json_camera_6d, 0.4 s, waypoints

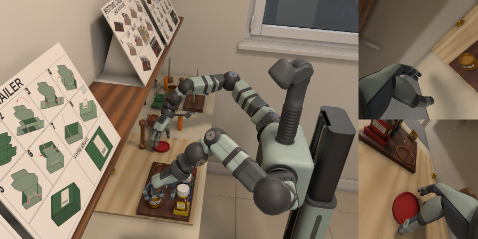R -80 97 1672, -5 86 50, -61 37 -70, 81, tips 13 -10 103, 20 90 104, 5 89 106, -8 34 55. L -58 242 1157, -6 86 50, 100 4 5, 54, tips 13 -6 104, 20 -73 105, 5 -72 106, -8 -34 55. Base. Camera 977, 6 -86 -51
{"right": {"position": [-0.080, 0.097, 1.672], "rotation": [0.792, 0.345, -0.503, -0.608, 0.372, -0.702], "gripper": 0.081, "thumb": [0.013, -0.010, 0.103], "index": [0.020, 0.090, 0.104], "middle": [0.005, 0.089, 0.106], "ring": [-0.008, 0.034, 0.055]}, "left": {"position": [-0.058, 0.242, 1.157], "rotation": [-0.021, -0.501, 0.865, 0.998, 0.040, 0.047], "gripper": 0.054, "thumb": [0.013, -0.006, 0.104], "index": [0.020, -0.073, 0.105], "middle": [0.005, -0.072, 0.106], "ring": [-0.008, -0.034, 0.055]}, "base": [0.000, 0.000, 0.000]}

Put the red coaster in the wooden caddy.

{"right": {"position": [-0.084, 0.117, 1.680], "rotation": [0.793, 0.343, -0.504, -0.607, 0.374, -0.701], "gripper": 0.081, "thumb": [0.013, -0.010, 0.104], "index": [0.020, 0.090, 0.104], "middle": [0.005, 0.089, 0.106], "ring": [-0.008, 0.034, 0.055]}, "left": {"position": [-0.058, 0.242, 1.157], "rotation": [-0.020, -0.501, 0.865, 0.998, 0.040, 0.047], "gripper": 0.054, "thumb": [0.013, -0.006, 0.104], "index": [0.020, -0.073, 0.105], "middle": [0.005, -0.072, 0.106], "ring": [-0.008, -0.034, 0.055]}, "base": [0.000, 0.000, 0.000]}
